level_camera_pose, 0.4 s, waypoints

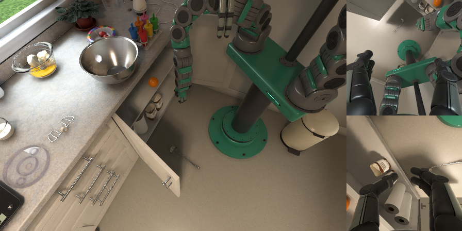R 5 1050 750, -10 98 18, 56 21 -80, 26, tips 0 -22 145, 12 21 147, -12 21 146. L 141 348 565, 0 100 0, -3 0 100, 126, tips 0 75 145, 12 -74 147, -12 -74 147. Camera 1395, -3 87 50, 100 4 0
R501763437490598518556521420026t500500500i500500500m500500500 L535587391500600500497500600126t500500500i500500500m500500500

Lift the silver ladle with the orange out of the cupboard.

R501763437488597521583522449061t500479500i500520500m500520500
